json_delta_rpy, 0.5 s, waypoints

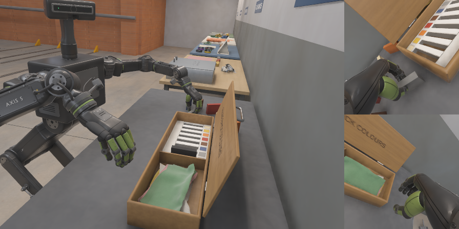R 484 -385 1010, 16 0 -99, 99 0 16, 37, tips 15 21 124, 21 73 126, 4 73 125, -13 73 121, -28 75 110. L 500 365 864, 1 0 -100, -97 24 -1, 14, tips 15 -32 124, 23 -62 125, 7 -61 125, -10 -40 60, -21 -40 55. Base. Camera 759 -832 1357, -27 88 -39, 94 33 7

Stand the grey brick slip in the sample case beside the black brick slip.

{"right": {"position": {"x": -0.2, "y": 0.1, "z": 0.1}, "grip": 0.38, "thumb": {"thumb_x": 0.2, "thumb_y": 0.1, "thumb_z": 0.0}, "index": {"index_x": 0.0, "index_y": 0.1, "index_z": 0.0}, "middle": {"middle_x": 0.0, "middle_y": 0.1, "middle_z": 0.0}, "ring": {"ring_x": 0.0, "ring_y": 0.1, "ring_z": 0.0}, "little": {"little_x": 0.8, "little_y": -0.5, "little_z": 0.0}}, "left": {"position": {"x": -0.3, "y": -0.5, "z": 53.1}, "rotation": {"roll": 0.4, "pitch": -0.2, "yaw": 0.1}, "grip": 0.01, "thumb": {"thumb_x": 3.0, "thumb_y": -23.3, "thumb_z": -8.8}, "index": {"index_x": -1.6, "index_y": 10.9, "index_z": -3.8}, "middle": {"middle_x": -0.8, "middle_y": 12.6, "middle_z": -5.9}, "ring": {"ring_x": -1.0, "ring_y": -1.7, "ring_z": -3.3}, "little": {"little_x": -0.3, "little_y": -1.8, "little_z": -3.7}}, "base": {"forward": 0.4, "left": -0.6, "turn_left": 0.0}}
